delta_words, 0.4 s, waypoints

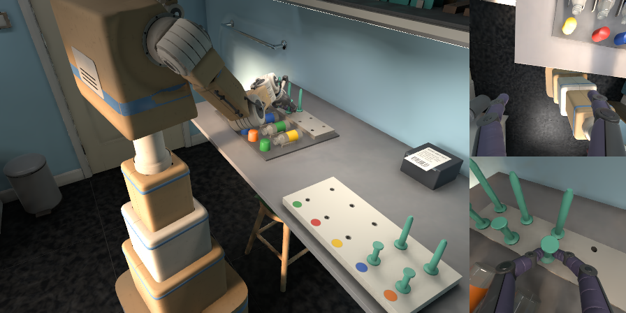R 200 621 1229, 44 71 55, 78 0 -62, 12, tips 0 -13 146, 0 15 147. L -229 471 1254, 0 100 0, 62 0 -79, 126, tips 0 75 146, 0 -74 147. Base. Camera 671, -2 57 82, 100 4 0

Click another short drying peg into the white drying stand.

R right 6 up 34 near 20 cw 1 close 12t500512495i500481491 L right 0 tipaway 0
